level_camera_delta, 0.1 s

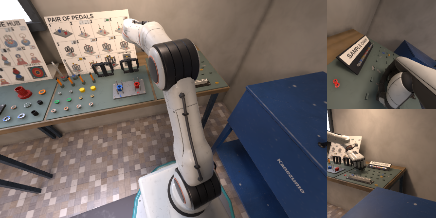R -1 508 693, 3 100 5, 100 -4 6, 0, tips 25 56 154, 26 75 156, 9 61 100, -14 57 90, -30 56 80. Base. Camera 510, -1 78 62, 100 1 0

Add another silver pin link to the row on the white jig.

R500493500t500502499i500498499m500500500r500501500l501500500 B500500500
